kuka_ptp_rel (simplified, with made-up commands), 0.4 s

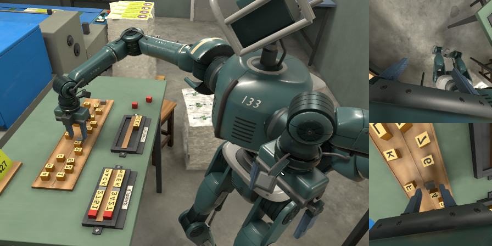R joints 91 66 -107 86 -89 75 -29, 470 -427 933, -1 -1 -100, -75 66 0, 44. L joints 17 119 21 139 -42 92 -129, 223 273 1193, 0 0 -100, 0 -100 0, 110. Torso joints 446. Base. Camera 548 459 1639, -41 -67 -62, -87 50 4

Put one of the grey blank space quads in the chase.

R: PTP_REL {A1 -1.72, A2 -0.49, A3 -0.30, A4 -0.74, A5 -0.33, A6 -1.86, A7 -0.10}
R: GRIP(37.9)
L: PTP_REL {A1 0.05, A2 -0.05, A3 -0.04, A4 0.01, A5 -0.02, A6 0.03, A7 0.01}
